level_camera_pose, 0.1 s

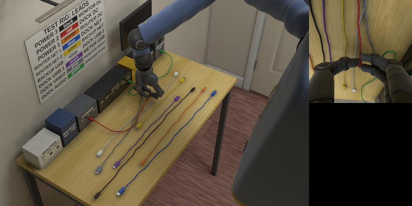R -17 1333 1443, 11 98 19, -87 0 48, 2, tips 0 -14 159, 15 8 161, -15 12 161. Base. Camera 1370, 0 69 72, 100 0 0
R496833611511598519413500548002t500500500i500500500m500500500 B500500500

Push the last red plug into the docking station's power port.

R496833611510598519412500548000t500507496i500493496m500493497
